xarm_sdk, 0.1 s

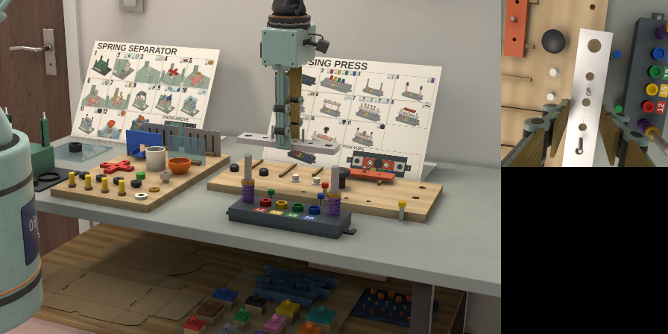R 673 174 151, 1 2 -100, -52 -85 -2, 43. Base. Camera 387 -1381 579, 12 94 -30, 99 -13 0
arm.set_servo_cartesian([673.3, 173.8, 151.3, -178.8, 0.1, -31.4])
arm.set_gripper_position(209)
base.move(0.0, 0.0, 0.0)

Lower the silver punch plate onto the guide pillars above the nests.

arm.set_servo_cartesian([665.8, 119.2, 169.3, -179.8, 0.0, -31.5])
arm.set_gripper_position(163)
base.move(0.0, -0.1, 0.0)
